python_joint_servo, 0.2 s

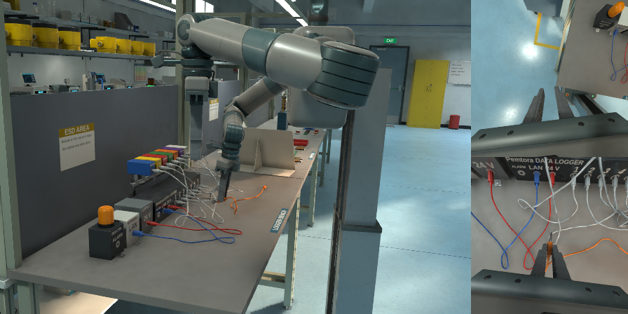R joints 53 40 -103 132 36 -88 114, 362 -170 908, 15 -5 -99, -28 -96 1, 13. L joints 129 99 -116 134 -85 103 -132, 334 497 1219, 0 0 -100, 20 -98 0, 27. Torso joints 921. Base. Camera 150 1399 1405, 10 -97 -21, -99 -11 4
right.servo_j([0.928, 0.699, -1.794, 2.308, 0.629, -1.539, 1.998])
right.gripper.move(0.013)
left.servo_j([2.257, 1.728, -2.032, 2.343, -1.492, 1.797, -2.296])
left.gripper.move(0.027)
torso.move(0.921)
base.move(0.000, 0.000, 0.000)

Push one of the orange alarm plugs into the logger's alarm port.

right.servo_j([0.914, 0.531, -1.860, 2.190, 0.364, -1.620, 2.014])
right.gripper.move(0.000)
left.servo_j([2.258, 1.729, -2.032, 2.344, -1.491, 1.797, -2.296])
